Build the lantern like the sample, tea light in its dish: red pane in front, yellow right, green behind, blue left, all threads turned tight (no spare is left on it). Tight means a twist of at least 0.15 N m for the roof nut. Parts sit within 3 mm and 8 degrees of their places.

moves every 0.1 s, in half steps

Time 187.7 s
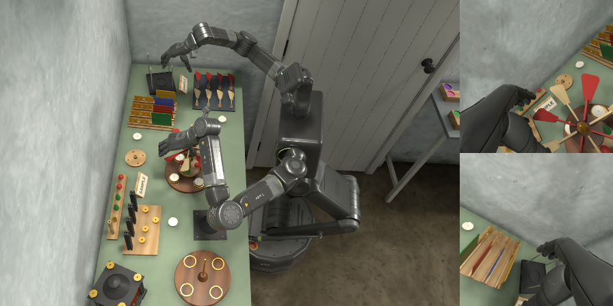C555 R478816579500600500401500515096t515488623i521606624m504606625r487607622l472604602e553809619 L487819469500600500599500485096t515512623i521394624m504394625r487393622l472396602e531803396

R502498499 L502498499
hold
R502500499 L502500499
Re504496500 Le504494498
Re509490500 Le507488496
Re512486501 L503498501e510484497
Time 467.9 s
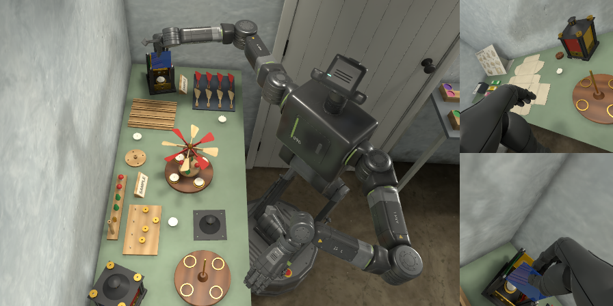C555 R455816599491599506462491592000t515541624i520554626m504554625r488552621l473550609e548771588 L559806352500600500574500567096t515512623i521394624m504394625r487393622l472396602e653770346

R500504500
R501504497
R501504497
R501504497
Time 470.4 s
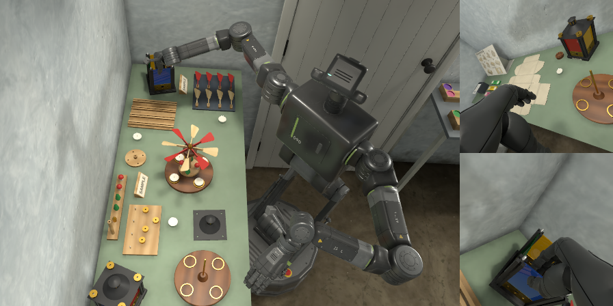C555 R455841599491599505463492592006t515537625i520558627m504558625r488556621l473555609e544773586 L559806352500600500574500567096t515512623i521394624m504394625r487393622l472396602e653770346

R501488497i501504499
R501474497i501501499l500506500
R502464499
R502462499r500501500
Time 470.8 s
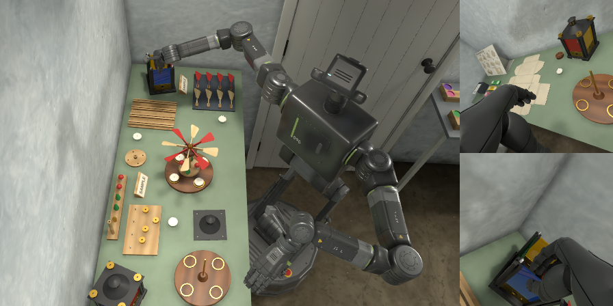C555 R455838599491599505462492592014t515532625i521562625m504561625r488561621l473563609e545773587 L559806352500600500574500567096t515512623i521394624m504394625r487393622l472396602e653770346

R502470499
R501484497
hold
hold
hold
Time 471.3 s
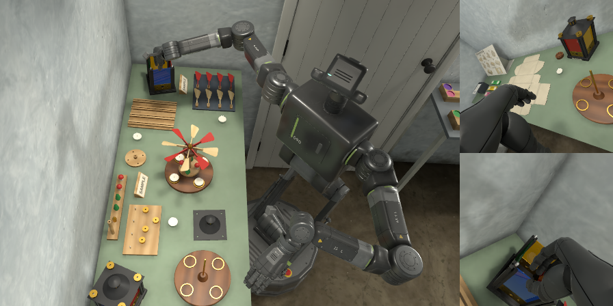C555 R455834599491599505463492592015t515532625i521562625m504561625r488562621l473564609e546772587 L559806352500600500574500567096t515512623i521394624m504394625r487393622l472396602e653770346

Rt499495501i500506502m500503501r500499500
Rt499482502i501521503m500514502r501489492l501495498
Rt500467500i502533501m501529502r502478474l505482487
Rt500463498i502533498m502538500r502480459l507476470
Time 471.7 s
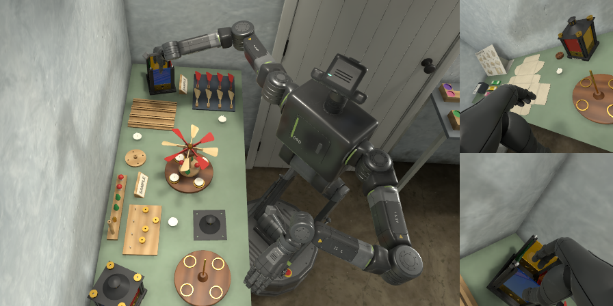C555 R455834599491599505463492592061t515509627i522588628m505582628r489544604l477551601e546772587 L559806352500600500574500567096t515512623i521394624m504394625r487393622l472396602e653770346

Rt501472496i502524496m502531498r501492458l504482457
Ri501513497r501499472l501494466
Rr500501487l500499484
hold
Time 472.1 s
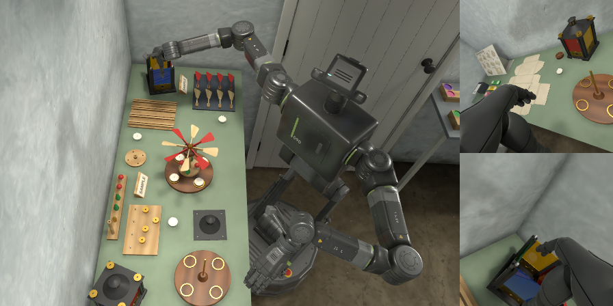C555 R455834599491599505463492592096t515489623i524605624m506606626r490540568l479538563e546772587 L559806352500600500574500567096t515512623i521394624m504394625r487393622l472396602e653770346

R501494497t500506501i500497501m500498500r500500498l500500497
R499476494t500512502i500492501m500492500
R500456487t500517501i500488500m500489499
R499440462500498500500t500513500m500489499
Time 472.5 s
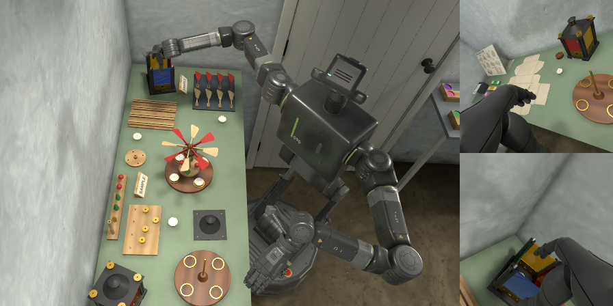C555 R455829597491599505462492592078t516502625i523593627m506597625r490540567l478539560e546772587 L559806352500600500574500567096t515512623i521394624m504394625r487393622l472396602e653770346

R500436437499492498500t500511500m500488500e497502499
R499448413501480497500i500494499m500487500
R498464398501468497500t500505500m500489500
R497480387501464497500i500494500m500495500
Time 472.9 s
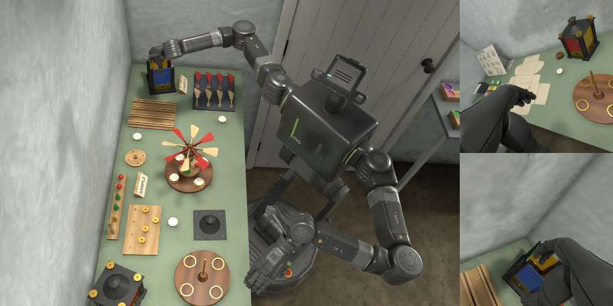C555 R455820580492600504448492585059t515511624i523587625m506583625r490540567l478539560e546772587 L559806352500600500574500567096t515512623i521394624m504394625r487393622l472396602e653770346

R497488383498464496500i500494500m500498500
R496494381498466496500t500502500i500498500m500499500r500500499
R497496378498468496500t500507500i500497501m500496500r500500498l500501498
R497498378499470498500t500501500i500499500m500499500r500500499l501500500
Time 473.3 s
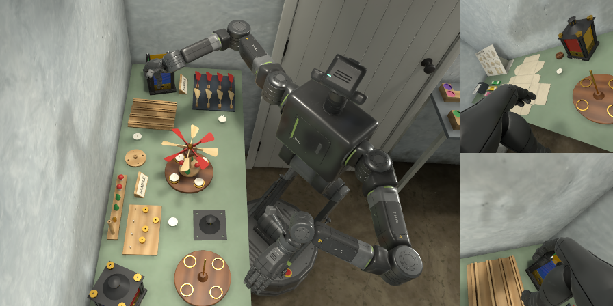C555 R455819559493600502432493573054t515513624i523583625m506581625r490540566l478539559e541770585 L559806352500600500574500567096t515512623i521394624m504394625r487393622l472396602e653770346

R497498378499470498500i500498500r500500501
R501498381499468498500t499497500m500502500r500500501l500500501
R507496380498468496500
R513496382498468496500
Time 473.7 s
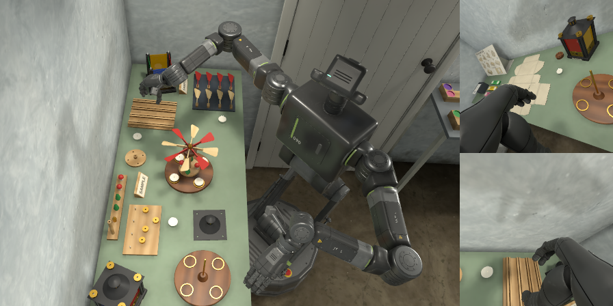C555 R455819532495600500416495554054t515513624i523582625m506581625r490540566l478539560e531769580 L559806352500600500574500567096t515512623i521394624m504394625r487393622l472396602e653770346

R516496380498466496500t500499500
R522498382501466497500
R527496384499468498500
R534496385499470498500
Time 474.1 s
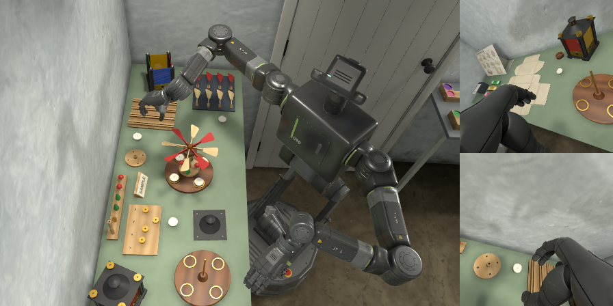C555 R460818508496600499406497534054t515512624i523582625m506581625r490540566l478539560e521768573 L559806352500600500574500567096t515512623i521394624m504394625r487393622l472396602e653770346

R539498386499474498500
R545498388499480498500
R550498390499484498500e443488435 Le499500498
R555496394499488498500
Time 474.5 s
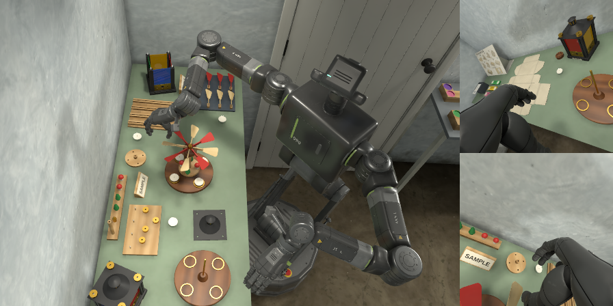C555 R469819486498600499402498520054t515512624i523582625m506581625r490540566l478539560e511767561 L559807352500600500574500567096t515512623i521394624m504394625r487393622l472396602e653770346

R562494395500490500500
R567498402502490499500
R571498404502488499500
R574498407499488498500
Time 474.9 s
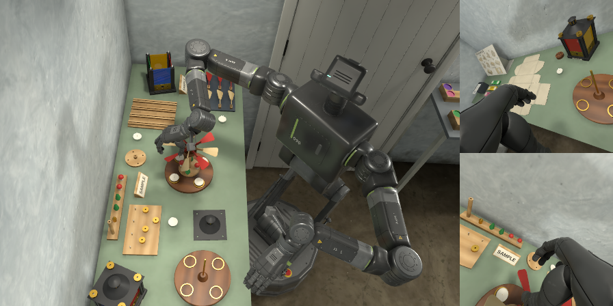C555 R482818466498600499401498513054t515512624i523582625m506581625r490540566l478539560e500765544 L559807352500600500574500567096t515512623i521394624m504394625r487393622l472396602e653770346

R578498410499490498500
R581498411499490498500e470492390
R582498410500490500500e474490386
R581498412502490499500e483490381
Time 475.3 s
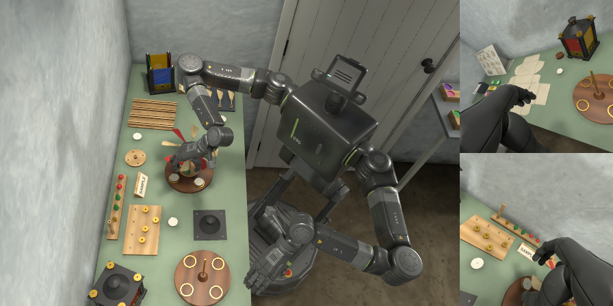C555 R498818447499600499400499506054t515512624i523582625m506581625r490540566l478539560e494763522 L559807352500600500574500567096t515512623i521394624m504394625r487393622l472396602e653770346

R582502414501488497500e496476379
R581510415499488498500e506462378
R576526420499488498500e516472380
R567550428500490500500
